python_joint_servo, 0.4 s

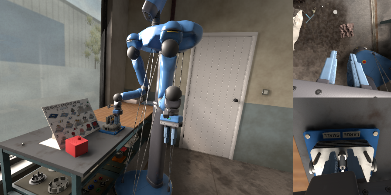R joints -3 -34 117 0 -83 -130, 216 -208 79, 0 0 -100, 74 67 0, 23. L joints 51 -8 125 -1 -107 144, 286 471 226, 10 14 -98, 26 -96 -11, 24. Torso joints 834. Base. Camera 762 862 527, -62 -77 -17, -78 62 8
right.servo_j([-0.049, -0.601, 2.049, 0.002, -1.447, -2.262])
right.gripper.move(0.023)
left.servo_j([0.885, -0.133, 2.176, -0.010, -1.865, 2.513])
left.gripper.move(0.024)
torso.move(0.834)
base.move(0.000, 0.000, 0.000)

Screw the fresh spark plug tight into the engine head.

right.servo_j([-0.050, -0.601, 2.049, 0.002, -1.448, -2.255])
right.gripper.move(0.013)
